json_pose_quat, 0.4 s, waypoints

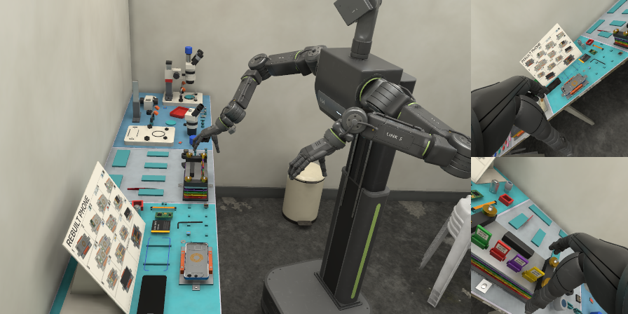R 494 -299 149, 7 -2 -100, 95 -31 7, 81, tips 13 -11 103, 20 89 104, 6 89 105, -8 34 56, -18 33 50. L 387 322 387, 0 0 -100, -97 26 0, 81, tips 13 10 103, 18 -89 104, 3 -90 105, -11 -90 102, -24 -88 86. Base. Camera 991 1235 1016, -33 -81 -48, -94 34 7
{"right": {"position": [0.494, -0.299, 0.149], "rotation": [0.027, 0.809, 0.587, 0.023], "gripper": 0.081, "thumb": [0.013, -0.011, 0.103], "index": [0.020, 0.089, 0.104], "middle": [0.006, 0.089, 0.105], "ring": [-0.008, 0.034, 0.056], "little": [-0.018, 0.033, 0.050]}, "left": {"position": [0.387, 0.322, 0.387], "rotation": [0.000, 0.610, -0.792, -0.001], "gripper": 0.081, "thumb": [0.013, 0.010, 0.103], "index": [0.018, -0.089, 0.104], "middle": [0.003, -0.090, 0.105], "ring": [-0.011, -0.090, 0.102], "little": [-0.024, -0.088, 0.086]}, "base": [0.000, 0.000, 0.000]}

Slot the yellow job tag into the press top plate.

{"right": {"position": [0.425, -0.257, 0.212], "rotation": [0.026, 0.809, 0.587, 0.022], "index": [0.020, 0.088, 0.104], "little": [-0.018, 0.033, 0.049]}, "left": {"position": [0.386, 0.323, 0.387], "rotation": [0.001, 0.610, -0.792, 0.000]}}
